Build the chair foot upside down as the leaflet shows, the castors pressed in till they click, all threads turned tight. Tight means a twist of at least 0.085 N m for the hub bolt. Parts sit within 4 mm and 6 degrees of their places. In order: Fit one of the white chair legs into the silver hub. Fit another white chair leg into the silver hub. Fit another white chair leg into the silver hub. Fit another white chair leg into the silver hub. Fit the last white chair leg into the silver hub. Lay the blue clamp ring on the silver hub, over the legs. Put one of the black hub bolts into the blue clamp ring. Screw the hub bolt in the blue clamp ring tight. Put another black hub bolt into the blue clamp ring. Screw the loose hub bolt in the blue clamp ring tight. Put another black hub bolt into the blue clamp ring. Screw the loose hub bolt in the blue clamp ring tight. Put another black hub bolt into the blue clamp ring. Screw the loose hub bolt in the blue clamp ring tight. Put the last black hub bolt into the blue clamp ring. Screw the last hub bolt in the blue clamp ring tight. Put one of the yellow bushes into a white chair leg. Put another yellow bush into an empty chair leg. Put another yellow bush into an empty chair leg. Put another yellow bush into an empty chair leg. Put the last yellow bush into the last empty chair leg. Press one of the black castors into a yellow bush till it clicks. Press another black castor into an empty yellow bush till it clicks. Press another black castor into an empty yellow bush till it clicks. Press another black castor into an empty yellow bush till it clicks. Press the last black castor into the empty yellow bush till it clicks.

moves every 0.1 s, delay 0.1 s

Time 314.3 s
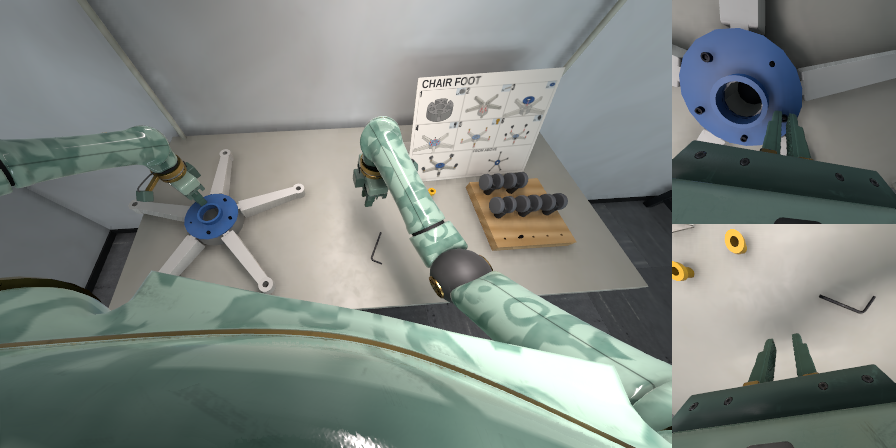C562 R522632339500600500520500402024e552591274 L398639340499600500433500574009e375546283

L499499499500558500500
L499499499500558500500
L499499499500559501500e500498501
L500499499500559501500
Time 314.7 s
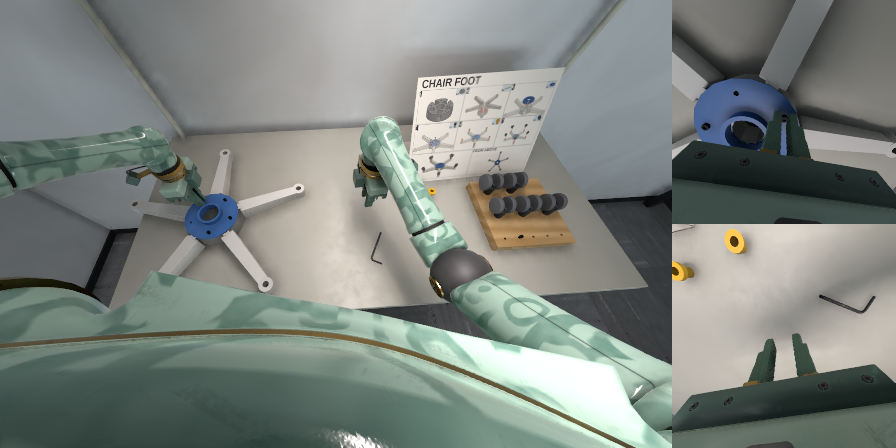C562 R522632339500600500520500402024e552591274 L398639340499600500511500599008e375547283

L500500500500558500500
L500500499500555500500
L500500499500536500500
hold
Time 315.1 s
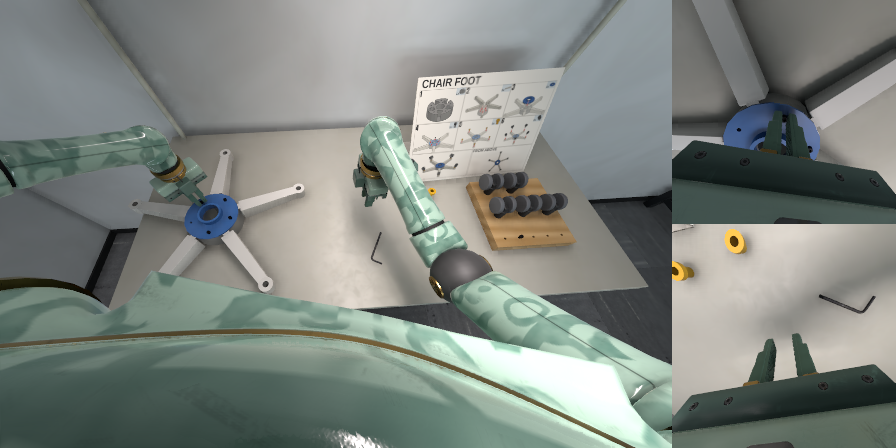C562 R522632339500600500520501402024e552591274 L398639340499600500571501571008e375547283

L500500499500503500500
hold
L500500499500504500500
L500500500500520500500
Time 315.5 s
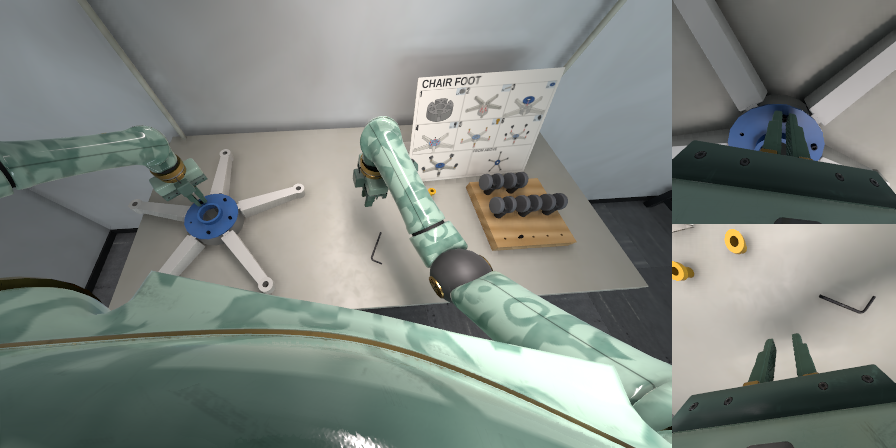C562 R522632339500600500520500402024e552591274 L398639340499600500575501566008e375547283

L500500500500534500500
L500500499500528500500
hold
hold
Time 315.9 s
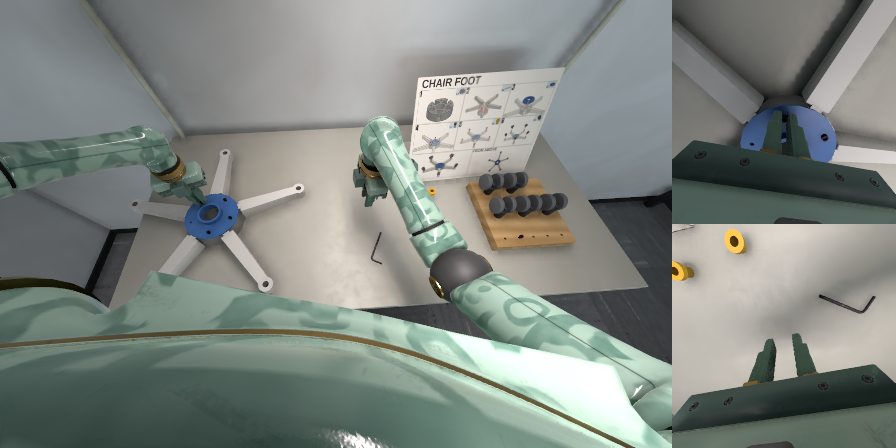C562 R522632339500600500520500402024e552591274 L398639340499600500593501537008e374547283

hold
L500500500500500500516
hold
hold
hold
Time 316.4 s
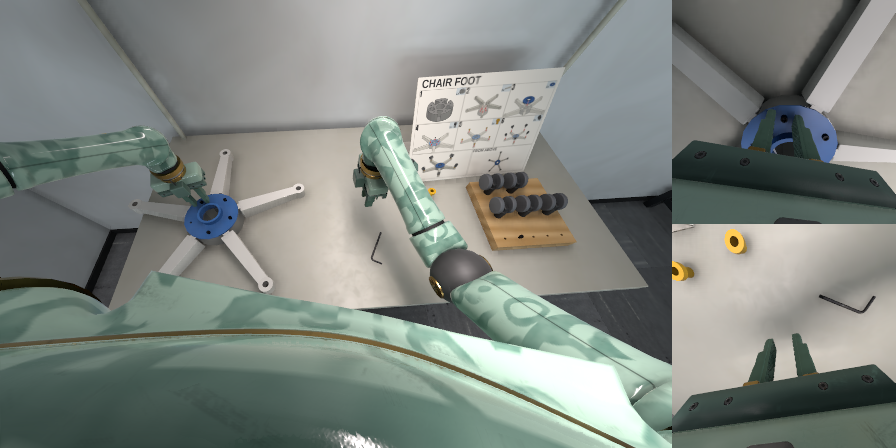C562 R522632339500600500520500402024e552591274 L398639340499600500593501537024e375547283

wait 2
R510500501500490500500 L500491499
R523500502500478500500 L500484499
R537500504500465500500 L500482500
R546501505500455500500 L501485500
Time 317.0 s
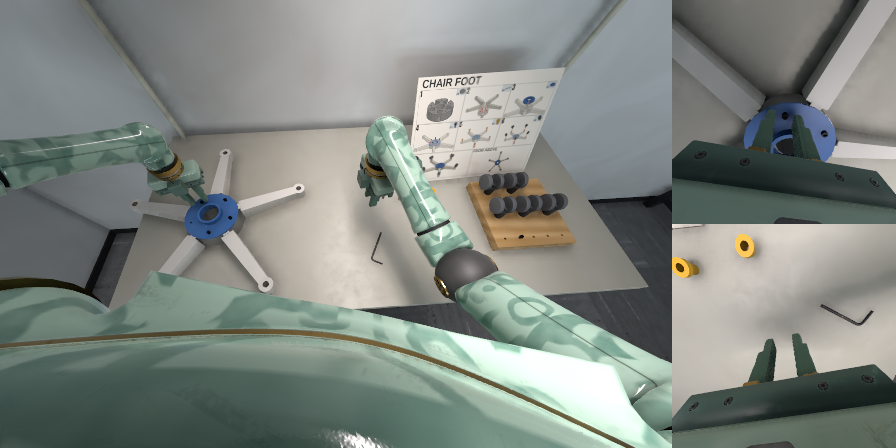C562 R528632340499600500540500408024e559591275 L398635340499600500593501537024e373545281

R551501506500450500500 L501491500
R553501506500448499500
R553500506500447499500
R553501505500447500500
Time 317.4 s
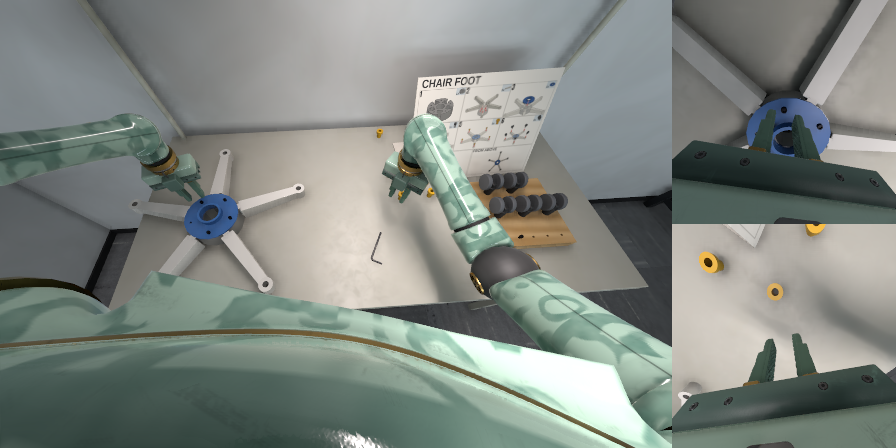C562 R547632342500600500586501449024e572589275 L398632340499600500593501537024e373544281

R552501502500448500500
R552501499500447500500
R550501495500447500500
R550501491501447500500
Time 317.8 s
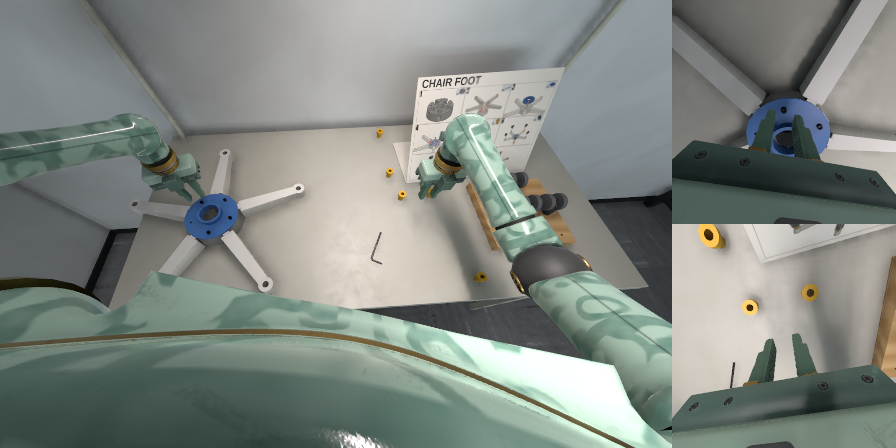C562 R568633344499600500597501523024e586586274 L398632340499600500593501537024e373545281

R547501487501447499500
R546500483500447499500
R545501479500447500500
R545501475500447500500
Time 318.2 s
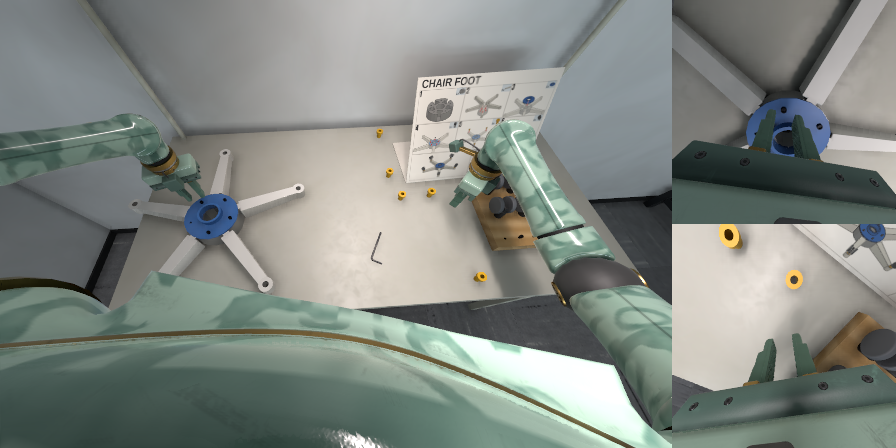C562 R589633339500600500554500584024e600583268 L398632340499600500593501537024e373545281

R544501472500448500500
R542501469500448500500
R543501467500447500500
R542501467500447499500e521494467
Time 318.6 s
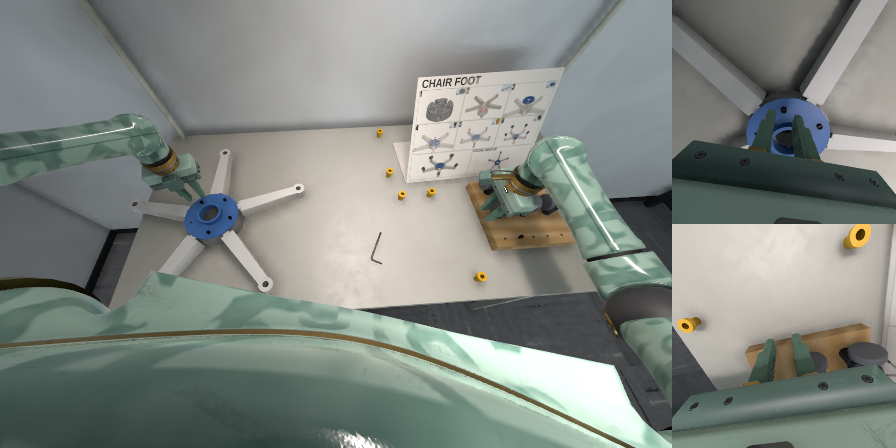C562 R610633326500600500471500596024e615580252 L398632340499600500593501537024e373545281

R540501469500450500500e517494470
R537501471500454500500
R528500478500465500500
R518500486500476500500
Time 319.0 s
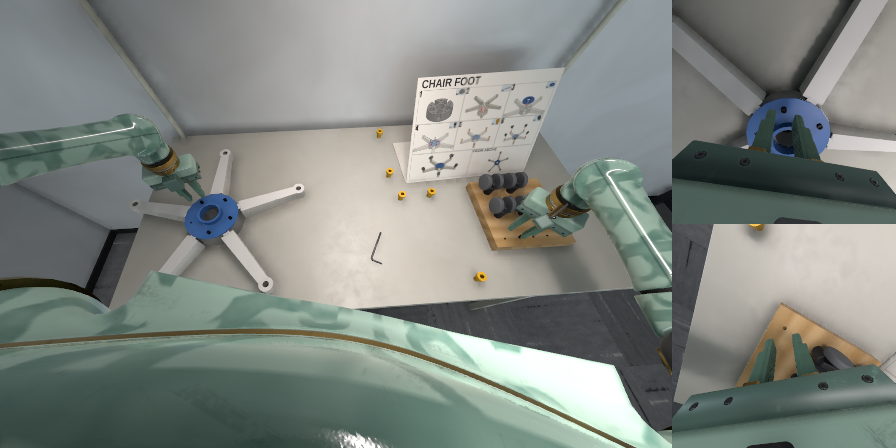C562 R626634314500600500417500556024e622577241 L398632340499600500593501537024e373545281

R509500493500488500500
R503500497
hold
hold
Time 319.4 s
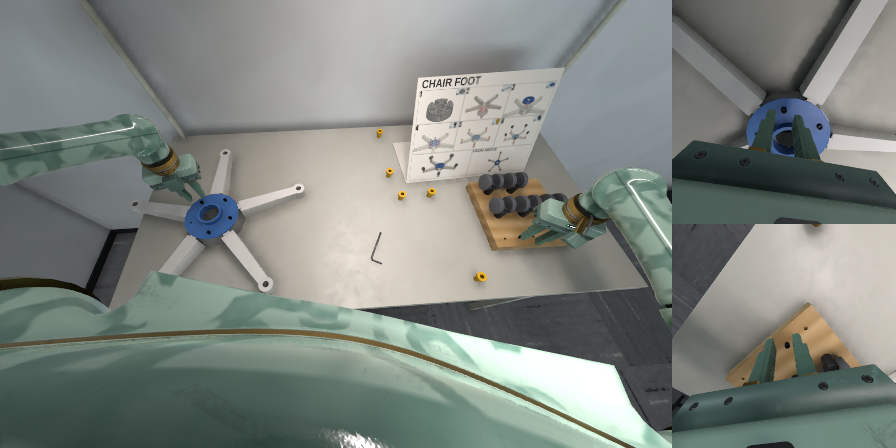C562 R629634311500600500409500542024e623576239 L398632340499600500593501537024e373545281

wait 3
R504506508
R508512515500499499500
R507514516
R504513511
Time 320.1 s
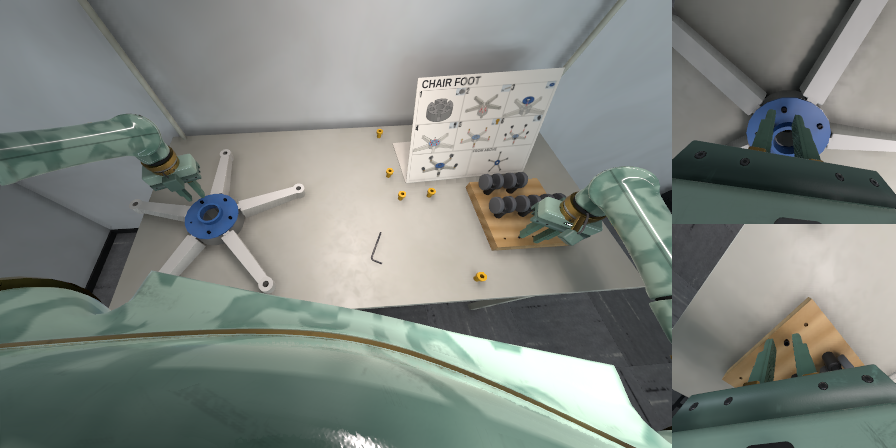C562 R631637315500600500409500541024e620578245 L398632340499600500593501537024e373545281

R502512505500500500500
R501511501
R500507500
hold
